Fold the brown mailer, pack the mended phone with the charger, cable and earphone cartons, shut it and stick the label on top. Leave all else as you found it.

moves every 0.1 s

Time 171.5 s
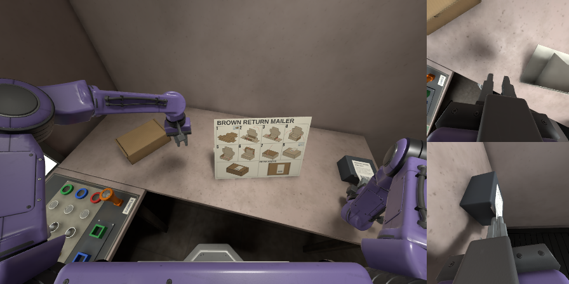C553 R668666323568520570514402514001e610575291 L468641354500600500599500514022e419547298 E500552

hold
hold
R499491499
R499479498
R497462497
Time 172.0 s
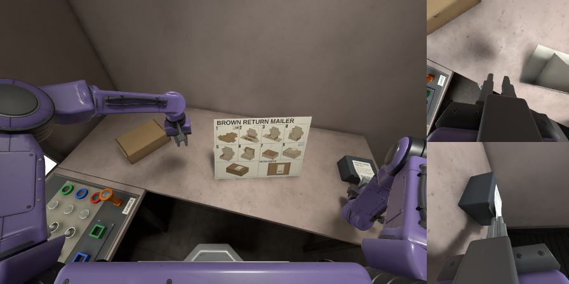C553 R668664322568520570514402514000e609572290 L468641354500600500599500514022e419547298 E500552

R494450497
R488440509
R481435523
R476432535500501500500
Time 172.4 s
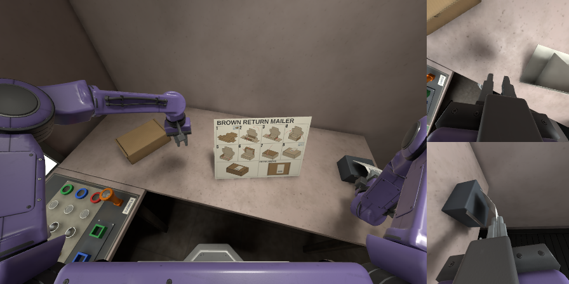C553 R666650324568521570515402515000e604556292 L468641354500600500599500514022e419547298 E500552

R474430541
R472429542
R471429543500501499500
R470429542e442451487
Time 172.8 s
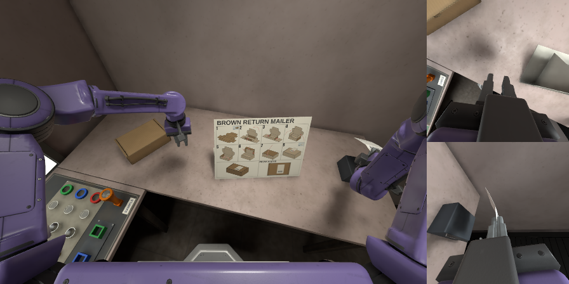C553 R656626338569521570515402515000e589536290 L468641354500600500599500514022e419547298 E500552

R468431542500502500500e440457484
R461434541e437463482
R453439540e435470480
R442446536501499500500e433478479
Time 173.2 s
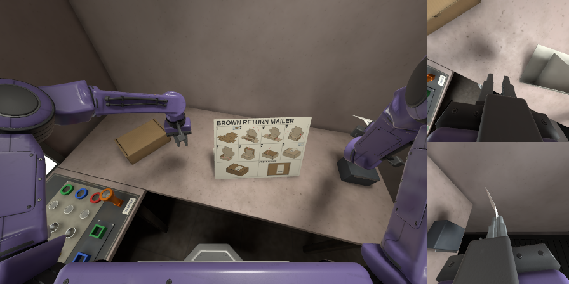C553 R645605351570521568515402515000e569523285 L468641354500600500599500514022e419548298 E500552

R433455531501498499500e440482476
R425467525501496499500e458482473
R419477520500495499500e473482471
R416486514500495500500e488482473
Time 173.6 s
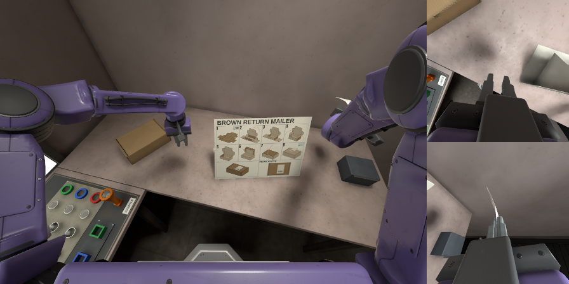C553 R623592360568520571514402514000e554517277 L468641354500600500599500514022e419547298 E500552

R414492511500495500500e495486478
R412496508500495500500e499490484
R411498508500495500500e502494490
R411498507500494499500e503497496
